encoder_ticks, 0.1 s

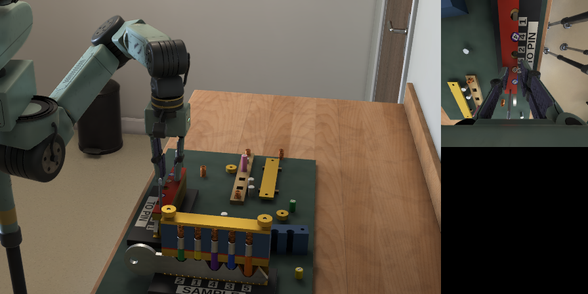R joints -67 114 59 129 52 97 28, 523 -40 110, 0 0 -100, -99 15 0, 23. Torso joints 570. Base. Camera 616 -1220 744, 1 90 -44, 100 0 2
1281,3343,2714,3512,2638,3150,2369,23,570,0,0,2048

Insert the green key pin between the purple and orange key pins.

1298,3349,2724,3473,2644,3163,2387,23,570,0,0,2048
